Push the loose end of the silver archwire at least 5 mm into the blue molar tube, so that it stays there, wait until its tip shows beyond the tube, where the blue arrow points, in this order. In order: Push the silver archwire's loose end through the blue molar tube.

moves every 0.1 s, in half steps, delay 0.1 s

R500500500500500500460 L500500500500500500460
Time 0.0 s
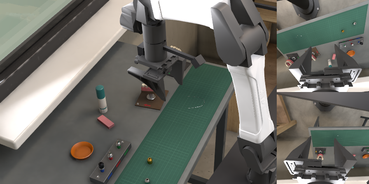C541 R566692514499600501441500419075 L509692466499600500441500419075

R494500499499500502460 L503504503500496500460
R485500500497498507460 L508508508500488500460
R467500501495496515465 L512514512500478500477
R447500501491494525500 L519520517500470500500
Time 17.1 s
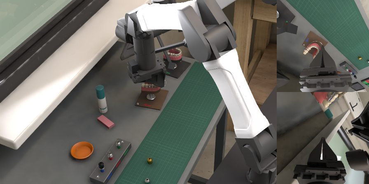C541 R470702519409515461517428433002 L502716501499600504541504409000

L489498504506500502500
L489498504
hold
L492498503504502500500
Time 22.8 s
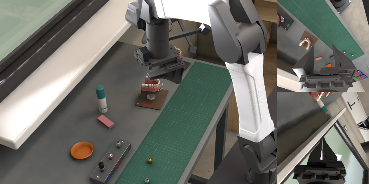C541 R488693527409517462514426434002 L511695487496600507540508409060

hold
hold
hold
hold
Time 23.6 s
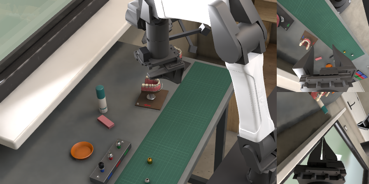C541 R488693527409517462514426434002 L511695487496600507540508409060

hold
hold
hold
hold
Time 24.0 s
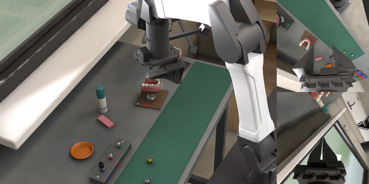C541 R488693527409517462514426434002 L511695487496600507540508409060

done
